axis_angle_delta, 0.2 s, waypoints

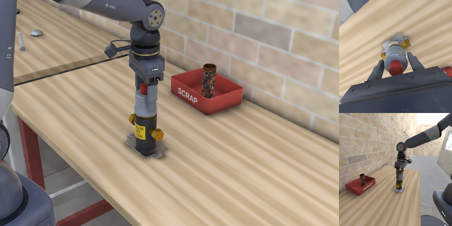R 469 -112 995, 1 1 -100, 49 87 1, 65. Base. Camera -315 -719 1509, 72 49 -49, 57 -82 2

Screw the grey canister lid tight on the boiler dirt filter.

position: 0.0 0.0 0.0; rotation: -0.02 0.03 -1.00 1.2; gripper: 2.7
base: 0.0 0.0 0.0
